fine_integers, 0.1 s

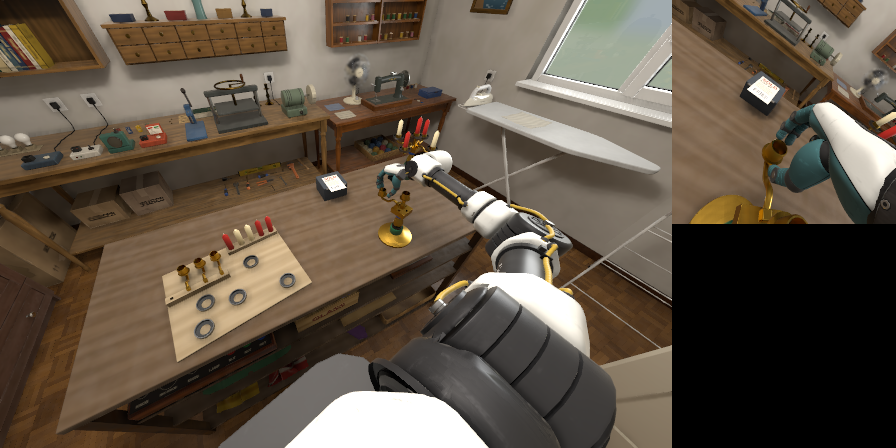R 479 -610 181, 20 8 -98, 98 -11 19, 36, tips 15 21 124, 24 73 125, 6 72 125, -10 40 66, -21 39 60. Base. Head -37 46. Camera 55 -56 696, 55 -42 -72, -61 -79 0
47881,-61024,18108,22649,20402,3106,3615,1487,2139,12446,2376,7283,12529,645,7225,12491,-983,4007,6626,-2122,3930,5987,0,0,0,-6530,8001

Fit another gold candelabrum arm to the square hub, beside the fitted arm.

47932,-61027,18146,22652,20402,3109,3565,1449,2117,12421,2386,7251,12531,650,7202,12485,-990,4030,6567,-2056,3853,5920,4,17,0,-6515,8001
